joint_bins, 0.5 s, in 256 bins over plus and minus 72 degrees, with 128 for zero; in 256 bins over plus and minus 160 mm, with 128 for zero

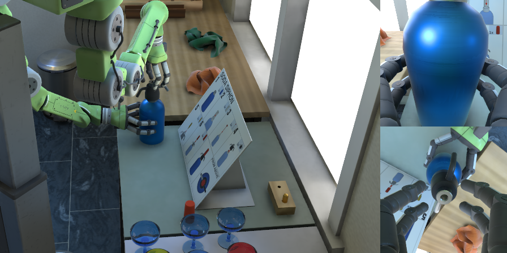R joints -21 2 52 56 125 142 69, 513 -29 986, 0 0 -100, 22 97 0, 48, tips 18 -32 147, 18 32 146, -18 32 146, -18 -32 147. L joints -9 1 5 45 -70 57 114, 513 -28 827, 67 -73 -9, -74 -68 0, 84, tips 18 51 147, 18 -49 146, -18 -50 146, -18 51 146. Torso joints 821. Base. Camera -780 -1073 1997, 67 46 -58, 59 -80 5

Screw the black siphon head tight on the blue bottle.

128 122 146 109 137 116 39 97 128 128 128 128 128 128 128 128 128 128 128 128 128 129 126 129 128 128 128 139 128 128 128 128 128 128 128 128 128 128 128 128 128 128 128 128
